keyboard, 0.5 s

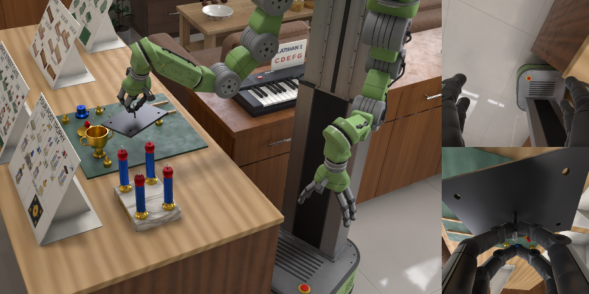R -262 976 1609, -25 92 30, -73 3 -68, 0, tips 18 -8 147, 18 8 147, -18 7 146, -18 -4 146. L 346 1048 1196, 0 100 0, -78 0 63, 126, tips 18 74 147, 18 -74 147, -18 -74 147, -18 74 147. Base. Camera 1956, 2 58 82, 100 -4 0

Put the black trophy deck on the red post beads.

R> a12 r48 s100 k2 q22 x1
